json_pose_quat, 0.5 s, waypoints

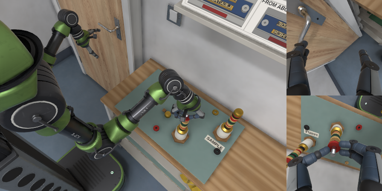R 484 -407 1013, 5 -7 -100, -41 91 -8, 20, tips 0 -18 128, 12 19 130, -12 18 131. L 530 258 997, 64 10 -76, -61 -53 -59, 126, tips 0 75 145, 12 -74 147, -12 -74 147. Base. Camera 80 -552 1775, 39 39 -83, 68 -73 -2
{"right": {"position": [0.484, -0.407, 1.013], "rotation": [0.015, -0.213, 0.976, -0.040], "gripper": 0.020, "thumb": [0.000, -0.018, 0.128], "index": [0.012, 0.019, 0.130], "middle": [-0.012, 0.018, 0.131]}, "left": {"position": [0.530, 0.258, 0.997], "rotation": [0.207, -0.829, 0.438, -0.279], "gripper": 0.126, "thumb": [0.000, 0.075, 0.145], "index": [0.012, -0.074, 0.147], "middle": [-0.012, -0.074, 0.147]}, "base": [0.000, 0.000, 0.000]}

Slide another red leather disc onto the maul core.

{"right": {"position": [0.484, -0.407, 0.992], "rotation": [0.006, -0.213, 0.976, -0.042], "gripper": 0.019, "thumb": [0.000, -0.019, 0.128], "index": [0.012, 0.020, 0.131], "middle": [-0.012, 0.019, 0.131]}}
